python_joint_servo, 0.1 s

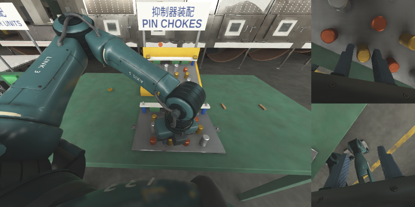R joints 138 70 -104 113 -63 112 63, 341 -331 1053, 0 0 -100, -30 -96 0, 50. L joints 115 22 -104 129 -82 80 139, 310 63 885, 15 11 -98, 58 -82 0, 32. Torso joints 281. Base. Head 23 40. Camera 108 33 1218, 71 30 -64, 39 -92 0
right.servo_j([2.400, 1.229, -1.823, 1.969, -1.097, 1.953, 1.098])
right.gripper.move(0.050)
left.servo_j([2.004, 0.381, -1.819, 2.255, -1.428, 1.403, 2.430])
left.gripper.move(0.032)
torso.move(0.281)
base.move(0.000, 0.000, 0.000)
head.move(0.398, 0.699)

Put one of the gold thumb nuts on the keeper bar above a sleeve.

left.servo_j([2.014, 0.386, -1.806, 2.252, -1.409, 1.411, 2.421])
